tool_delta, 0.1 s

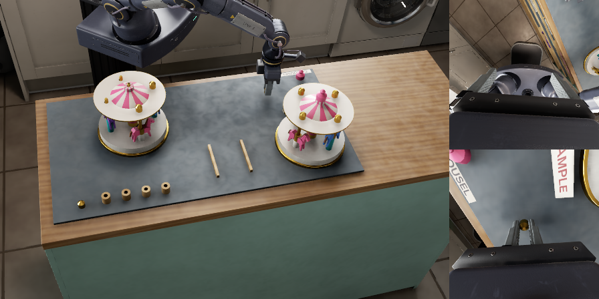R 209 1240 1308, 0 100 0, 6 0 -100, 18. L 71 853 1595, 0 100 0, -43 0 -90, 110. Base. Camera 1276, 4 76 64, 100 -6 0

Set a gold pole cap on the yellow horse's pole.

R475505476500500507482 L499500500500500500500 B500500500
